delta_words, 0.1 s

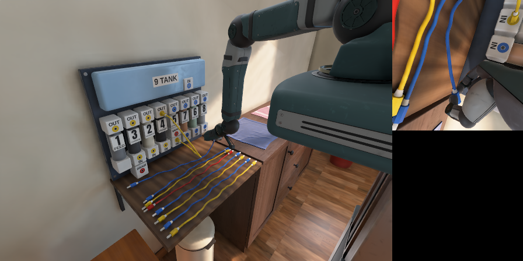R 88 496 876, 28 60 75, -96 20 20, 2, tips 21 34 107, 18 58 108, 6 45 63. Camera 550, -1 45 89, 100 2 0

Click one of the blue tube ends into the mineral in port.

R left 7 up 25 near 14 tipnear 4 ccw 9 tipright 11 close 2t501529477i507473478m500500500
